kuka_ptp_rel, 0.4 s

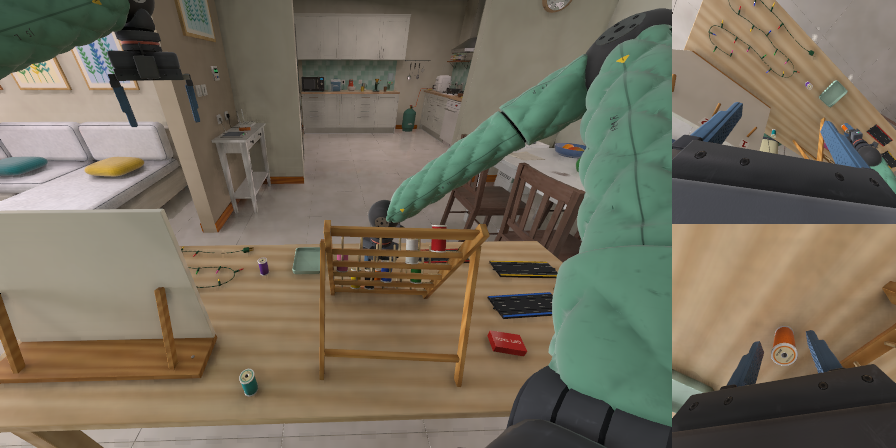R joints -39 130 7 122 -80 43 -71, 607 -447 816, 0 0 -100, -90 -43 0, 61. L joints 107 20 -77 76 -79 112 -120, 839 6 1277, 0 0 -100, 0 -100 0, 110. Torso joints 592. Base. Camera 143 -46 1373, 75 -40 -53, -47 -88 0

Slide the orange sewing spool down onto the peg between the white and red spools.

R: PTP_REL {A1 -0.15, A2 -0.08, A3 0.08, A4 -0.12, A5 0.13, A6 0.02, A7 -0.19}
R: GRIP(20.6)
L: PTP_REL {A1 -0.01, A2 -0.05, A3 -0.02, A4 -0.09, A5 -0.02, A6 0.00, A7 -0.05}
